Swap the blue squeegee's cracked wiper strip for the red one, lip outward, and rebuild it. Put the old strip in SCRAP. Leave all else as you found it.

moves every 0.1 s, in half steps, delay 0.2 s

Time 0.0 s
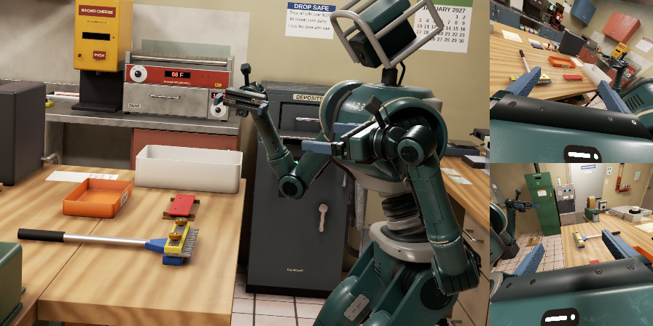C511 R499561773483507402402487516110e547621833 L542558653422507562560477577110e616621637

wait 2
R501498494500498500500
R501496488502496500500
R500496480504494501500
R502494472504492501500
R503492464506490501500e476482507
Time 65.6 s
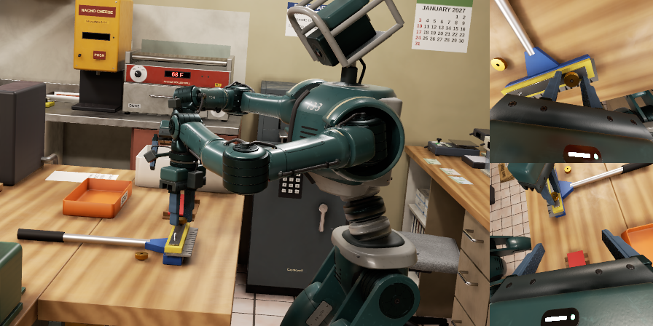C511 R465598728498575434400500504110e498562833 L472618683500600500565500576037e505572617

L500500500502614500500
L500500500502614498500
L500502500500616500500
L500502500500614500500
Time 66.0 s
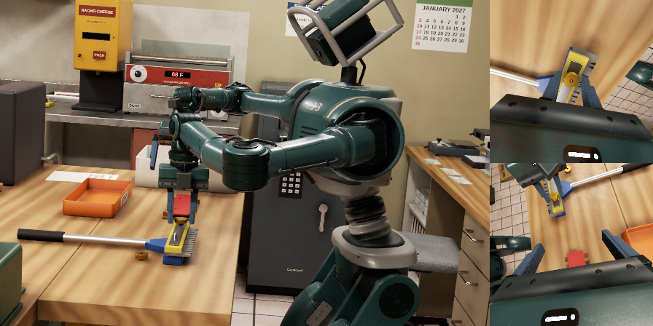C511 R465598728498575434400500504110e498562833 L472618684500600500600500500037e505570617

L500500500500616500500
L500500500500616500500
L500500500500616500500
L500500500500616498500
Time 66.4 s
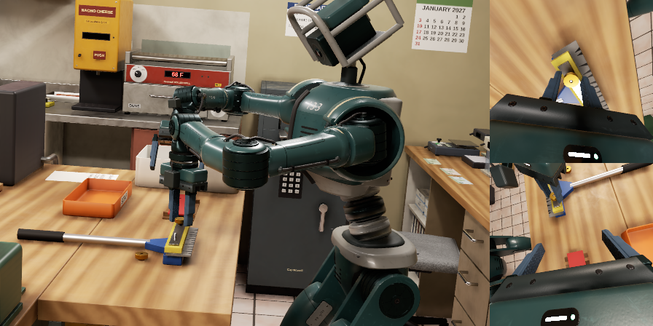C511 R465598728498575434400500504110e498562833 L472619684500600500564500423037e505569617

L500500500500616498500e498488502
L500500500502614500500
L500500500502614500500
L500500500500588500482
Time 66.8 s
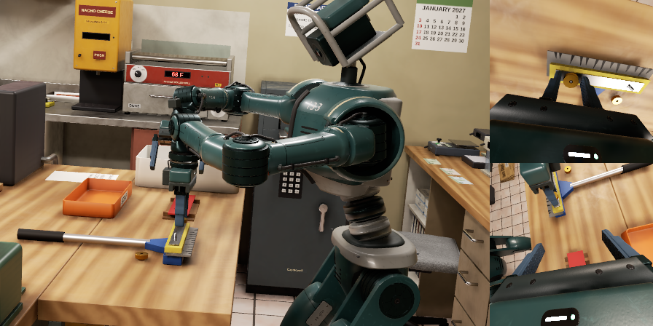C511 R465598728498575434400500504110e498562833 L472619684501600500482500402037e505568617

L498500500500542500500
hold
L500500500
hold
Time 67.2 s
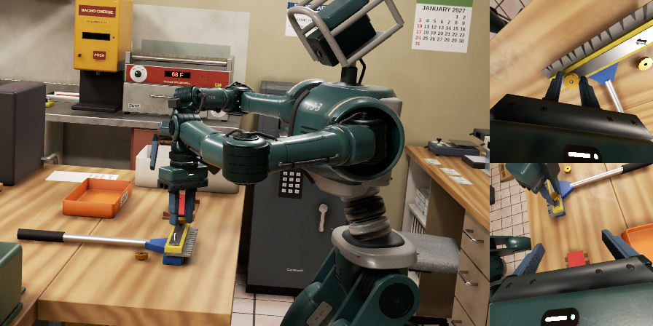C511 R465598728498575434400500504110e498562833 L472619684501600500428500430028e505567616

hold
L500500500500474500490
L500500500500428500500
L500500500500396500500
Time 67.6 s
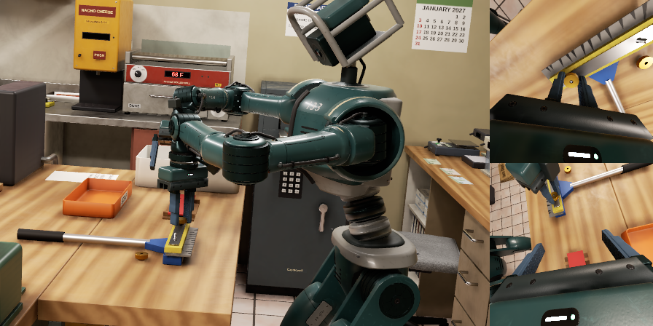C511 R465598728498575434400500504110e498562833 L472619684501600500430500429026e505567617

L500500500498386500500
L500500500498386500500
L500500500498386500500
L500500500498386500500
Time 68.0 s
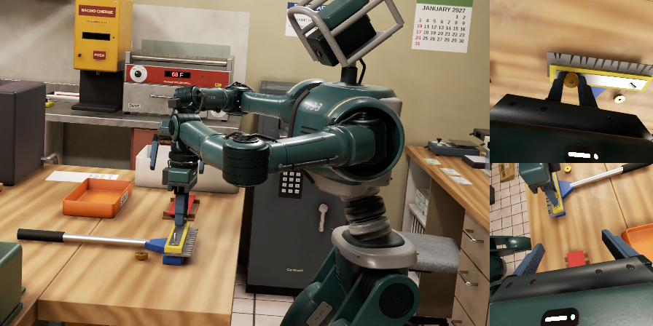C511 R465598728498575434400500504110e498562833 L472619684501600500499500400026e505568617

L500500500498384500500
L500500498498386500500
L500498498498386500500e500494498
L500498498498384500500
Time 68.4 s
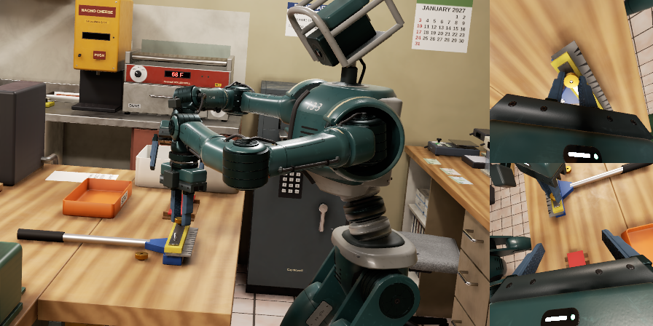C511 R465598728498575434400500504110e498562833 L472619684500600501576500435026e505570617

L500498500498384500500
L500498500498384500500
L500498500498386500500
L500498500498386500500
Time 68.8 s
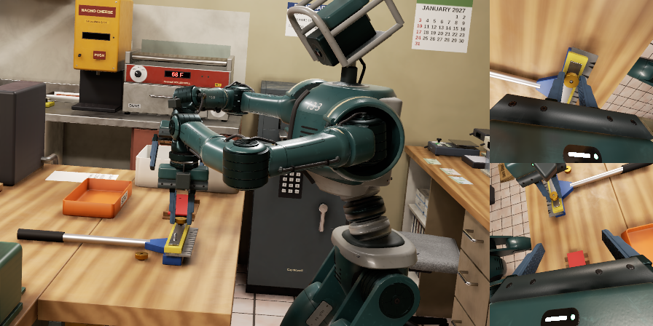C511 R465598728498575434400500504110e498562833 L472619683500600500599500517026e505570617

L500498500500386500500
L500498500500386500500
L500498500498386500500
L500498500500386500500
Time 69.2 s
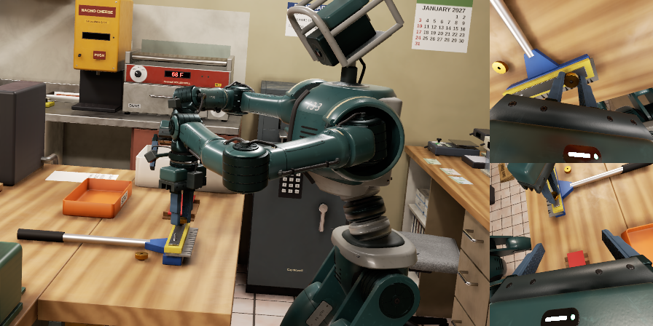C511 R465598728498575434400500504110e498562833 L472618683500600500551500586026e505571617

L500498500500384500500
L502498500498386500500
L500498502498384500500
L500498500498386500500
